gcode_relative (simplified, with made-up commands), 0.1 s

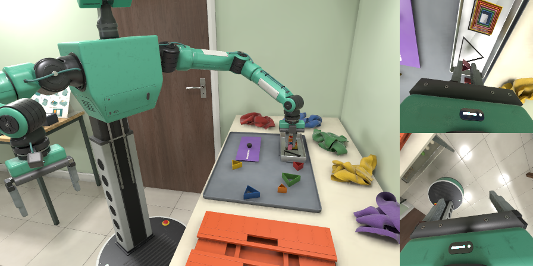R 382 -409 281, 0 0 -100, 0 -100 0, 110. L 545 577 76, 1 -1 -100, 86 52 0, 20. Base. Camera 1008 -503 640, -65 65 -39, 73 69 -7

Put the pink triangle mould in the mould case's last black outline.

T2 G91 G1 X0.4 Y3.7 Z-1.8 A0.1 B0.0 C-1.0 S16.9
